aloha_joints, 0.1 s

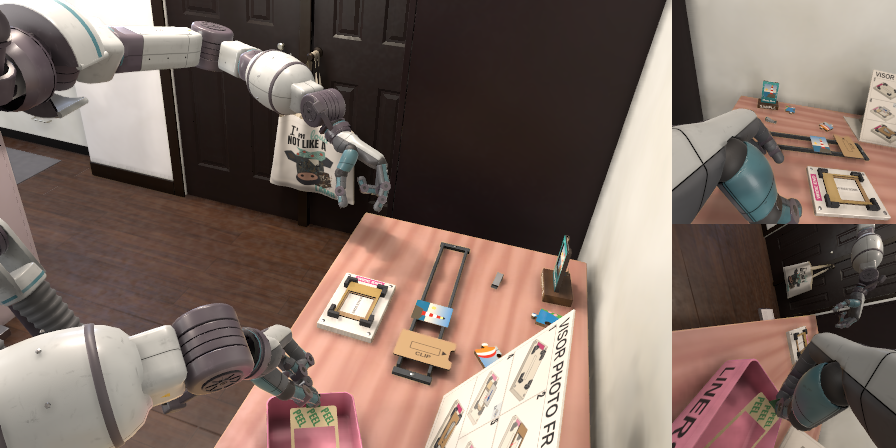R joints 77 60 -58 104 96 -51 -90, 742 -234 98, 61 10 -78, -26 96 -8, 0, tips 21 51 152, 25 65 154, 9 56 79. L joints 81 73 -68 110 79 -32 56, 722 287 143, 6 -66 -74, -99 -11 2, 37, tips 21 -19 153, 21 -98 154, 9 -54 92. Torso joints 473. Base. Camera 878 -798 776, -16 83 -54, 97 22 4
[1.411, 1.279, -1.179, 1.914, 1.379, -0.551, 0.977, 0.31, 0.021, -0.019, 0.153, 0.021, -0.098, 0.154, 0.009, -0.054, 0.092, 1.336, 1.047, -1.011, 1.815, 1.683, -0.886, -1.562, 0.00, 0.021, 0.051, 0.152, 0.025, 0.065, 0.154, 0.009, 0.056, 0.079, 0.473, 0.000, 0.000, 0.000]

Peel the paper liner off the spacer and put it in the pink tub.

[1.411, 1.280, -1.179, 1.915, 1.380, -0.551, 0.977, 0.31, 0.021, -0.019, 0.153, 0.021, -0.098, 0.155, 0.009, -0.055, 0.092, 1.316, 1.042, -1.014, 1.808, 1.673, -0.869, -1.575, 0.00, 0.023, 0.064, 0.147, 0.027, 0.052, 0.149, 0.009, 0.056, 0.079, 0.473, 0.000, 0.000, 0.000]
